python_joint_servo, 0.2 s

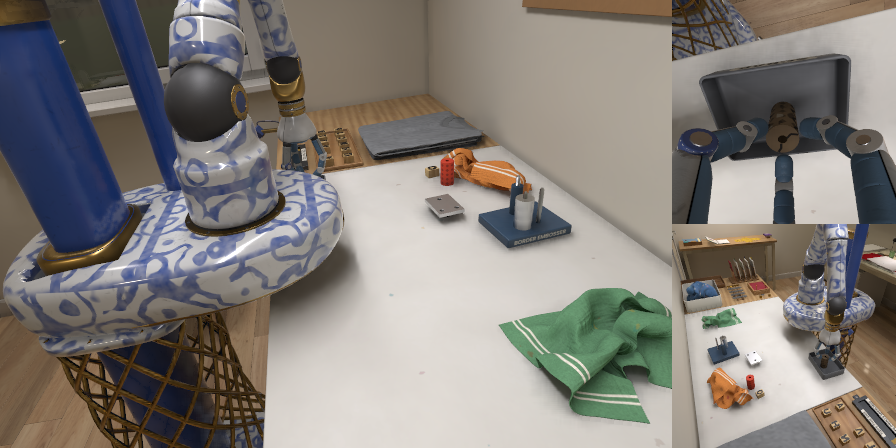R joints -69 31 3 127 -5 23 30, 173 342 75, 1 0 -100, 68 73 0, 35, tips 0 -25 147, 22 12 147, -23 14 147. Torso joints 580. Base. Camera 184 -614 463, 4 87 -49, 98 -12 -13
arm.servo_j([-1.204, 0.536, 0.059, 2.215, -0.094, 0.393, 0.517])
arm.gripper.move(0.035)
arm.move_thumb(0.000, -0.025, 0.147)
arm.move_index(0.022, 0.012, 0.147)
arm.move_middle(-0.023, 0.014, 0.147)
torso.move(0.580)
base.move(0.000, 0.000, 0.000)

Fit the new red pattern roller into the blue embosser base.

arm.servo_j([-1.187, 0.461, 0.063, 2.212, -0.086, 0.467, 0.510])
arm.gripper.move(0.051)
arm.move_thumb(0.000, -0.033, 0.147)
arm.move_index(0.028, 0.016, 0.147)
arm.move_middle(-0.029, 0.017, 0.146)
